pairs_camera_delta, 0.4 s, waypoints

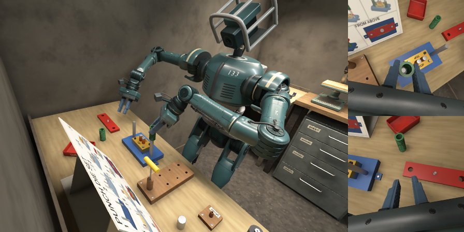R -279 -28 969, -36 93 -10, -89 -31 32, 25. L -87 53 737, -68 63 37, -1 -51 86, 27. Base. Camera 594, 11 -86 -50

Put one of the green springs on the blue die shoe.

R: position x=+0 y=+0 z=+0 | L: position x=-6 y=+35 z=+21 grip=-26
